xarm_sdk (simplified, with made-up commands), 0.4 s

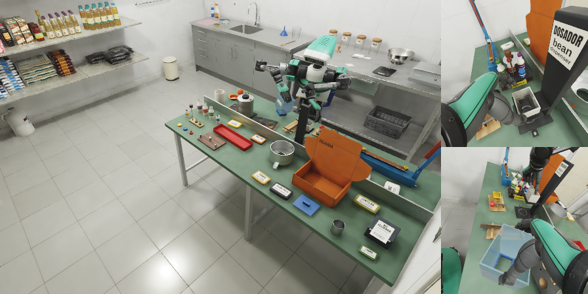R 482 -135 1022, -21 20 -96, 71 70 0, 96, tips 15 -22 118, 21 108 123, 4 109 125, -13 109 121, -28 105 102. L 733 112 1031, 39 -13 -91, -31 -95 1, 74, tips 15 -2 124, 24 -91 125, 6 -91 125, -10 -39 64, -21 -39 58. Base. Camera 2406 311 2076, -67 -38 -63, -47 88 -3
right.set_servo_cartesian([482.4, -135.3, 1021.8, -179.8, -16.8, 134.6])
right.set_gripper_position(850)
right.move_thumb(14.5, -21.5, 117.7)
right.move_index(21.4, 107.7, 123.1)
right.move_middle(4.1, 109.2, 124.7)
right.move_ring(-12.5, 109.1, 120.7)
right.move_little(-28.0, 104.8, 101.9)
left.set_servo_cartesian([733.2, 112.3, 1031.2, 179.5, -24.6, -17.6])
left.set_gripper_position(653)
left.move_thumb(14.9, -2.1, 124.4)
left.move_index(24.3, -90.7, 125.3)
left.move_middle(6.0, -91.0, 125.4)
left.move_ring(-9.6, -39.4, 64.1)
left.move_little(-21.0, -38.6, 58.4)
base.move(0.0, 0.0, 0.0)

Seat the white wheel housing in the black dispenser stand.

right.set_servo_cartesian([479.8, -136.3, 996.8, -180.1, -17.3, 134.7])
right.move_thumb(12.7, -8.0, 121.9)
right.move_index(20.4, 102.2, 125.5)
right.move_middle(5.0, 100.6, 126.0)
right.move_ring(-11.5, 104.0, 122.6)
right.move_little(-29.0, 102.8, 103.0)
left.set_servo_cartesian([732.4, 112.7, 1034.3, 179.4, -24.5, -17.6])
left.set_gripper_position(655)
left.move_thumb(14.6, -2.3, 124.5)
left.move_index(24.2, -90.9, 125.2)
left.move_middle(6.0, -91.2, 125.4)
left.move_ring(-9.6, -39.9, 65.5)
left.move_little(-20.7, -38.8, 58.8)
base.move(0.0, -0.1, 0.0)
